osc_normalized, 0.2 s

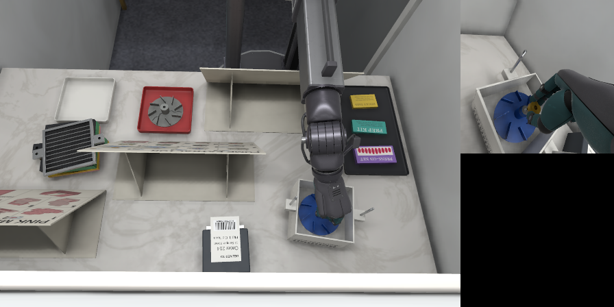R 854 7 129, 0 0 -100, 94 34 0, 17, tips 15 29 122, 24 60 122, 6 63 123, -8 28 65, -16 31 56. Base. Camera 1032 -267 902, -40 4 -92, 3 100 3

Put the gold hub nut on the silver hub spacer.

[-0.001, 0.003, -0.004, -0.004, 0.006, 0.004, 0.94, 0.000, 0.000, 0.000, 0.000, 0.000, 0.000, 0.001, -0.005, -0.006, 0.000, 0.000, 0.000, 0.000, 0.000, 0.000, 0.000, 0.000, 0.000]
